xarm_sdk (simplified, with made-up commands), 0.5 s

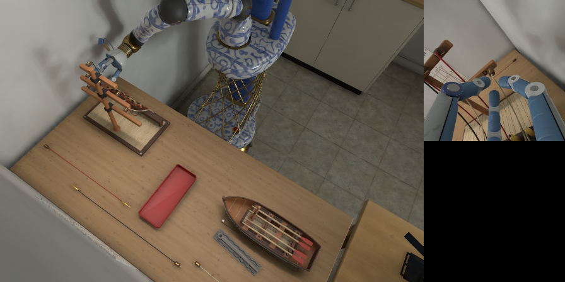R 601 -322 168, 99 -3 -13, -13 -31 -94, 16, tips 0 -16 147, 14 8 147, -14 8 147. Base. Camera 1044 462 1152, -42 -22 -88, -55 83 6
arm.set_servo_cartesian([601.4, -321.8, 168.2, -97.7, -17.9, -89.2])
arm.set_gripper_position(95)
arm.move_thumb(0.0, -15.6, 146.7)
arm.move_index(14.0, 8.3, 146.7)
arm.move_middle(-14.0, 7.8, 146.8)
base.move(0.0, 0.0, 0.0)

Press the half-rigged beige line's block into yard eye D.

arm.set_servo_cartesian([602.3, -322.2, 168.0, -89.7, -19.7, -90.5])
arm.set_gripper_position(0)
arm.move_thumb(0.0, -6.0, 146.8)
arm.move_index(5.4, 2.9, 146.9)
arm.move_middle(-4.8, 2.3, 147.0)
base.move(0.0, 0.1, 0.0)
